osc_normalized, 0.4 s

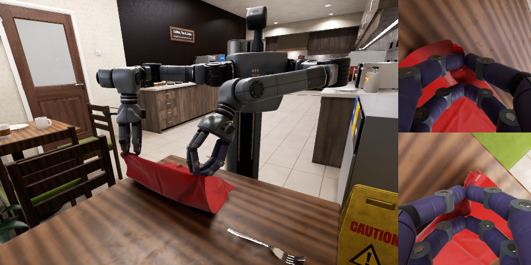R 367 -638 904, 8 -8 -99, -100 3 -9, 0, tips 22 -7 176, 22 11 176, -22 7 176, -22 -5 176. L 577 -418 905, 30 -53 -79, -2 -83 55, 0, tips 22 7 176, 22 -10 176, -22 -6 177, -22 6 177. Camera 1090 -485 1194, -94 14 -32, 16 99 -4

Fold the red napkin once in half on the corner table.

[0.231, -0.230, -0.309, 0.053, 0.050, 0.052, 0.99, 0.000, 0.000, 0.000, 0.000, 0.000, 0.000, 0.000, 0.000, 0.000, 0.000, 0.000, 0.000, 0.176, -0.189, -0.264, -0.260, -0.070, 0.017, 1.00, 0.000, 0.000, 0.000, 0.000, 0.000, 0.000, 0.000, 0.000, 0.000, 0.000, 0.000, 0.000]
